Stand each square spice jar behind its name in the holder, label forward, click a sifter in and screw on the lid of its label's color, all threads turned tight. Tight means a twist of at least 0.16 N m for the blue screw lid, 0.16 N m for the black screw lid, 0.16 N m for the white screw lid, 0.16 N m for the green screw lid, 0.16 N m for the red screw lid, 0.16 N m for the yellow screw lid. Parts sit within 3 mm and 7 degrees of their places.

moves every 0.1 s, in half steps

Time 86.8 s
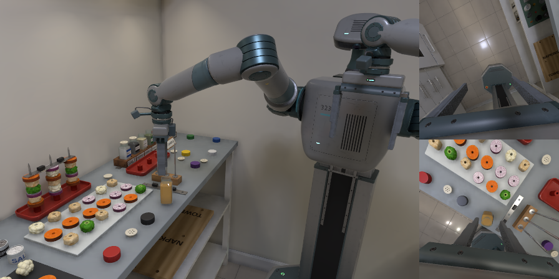C519 R463611483499600500494500600061e532511448 L600562430500600500420500560128e654511368

R526516491
hold
hold
hold
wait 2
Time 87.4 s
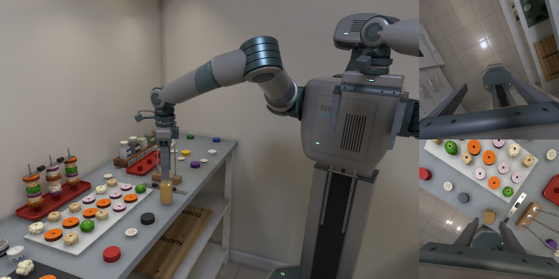C519 R465613482500600500494500600061e534512446 L600562430500600500420500559128e654511368

hold
R501500504
hold
hold
R500500503
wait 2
R500522500
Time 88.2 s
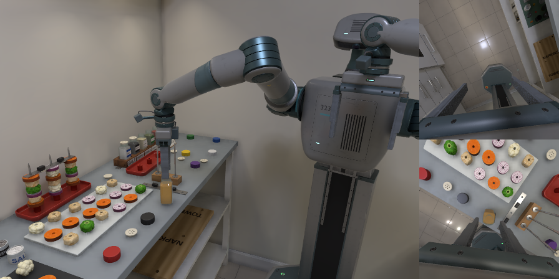C519 R464613482500600500494500600061e534512446 L600562430500600500420500559128e654511368

R500546500
R500568500
R498574501e477542492
R498564501
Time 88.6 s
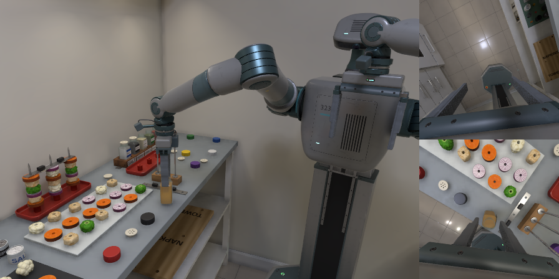C519 R464622482500600500494500600061e531517445 L600562430500600500420500560128e654511368

R501546502
R502526503
hold
hold
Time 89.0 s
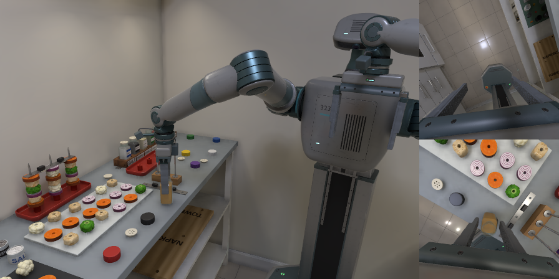C519 R464628482500600500494500600061e529520445 L600562430500600500420500559128e654511368

R501500502500500500478
hold
hold
R501498502500500500492
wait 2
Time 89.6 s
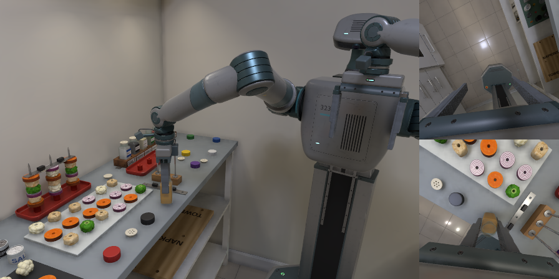C519 R464628482500600500494500600044e529521445 L600562430500600500420500559128e654511368

R501474502
R501446502
R501402504
R500368510500502500500e532430516
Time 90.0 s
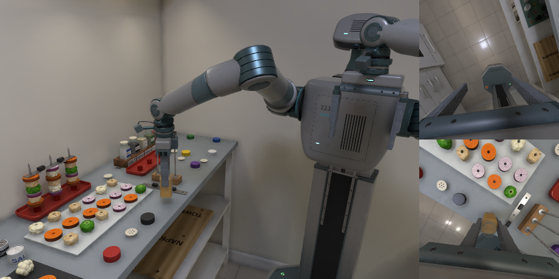C519 R464619482500600500494500600044e531517445 L600562430500600500420500559128e654511368

R500344517500504500500e534418525
R498336527500506500500e530416530
R494336542500508500500e520420537
R492342559500514500500e508424544
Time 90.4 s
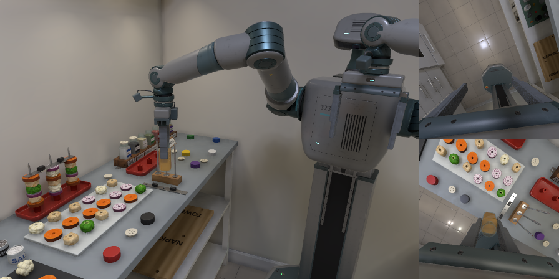C519 R463594486500600500497500600044e536503450 L600562430500600500420500560128e654511368

R486362588500522500500
R482388613500530500500
R478428641500540500500
R475462656500546500500e419474568
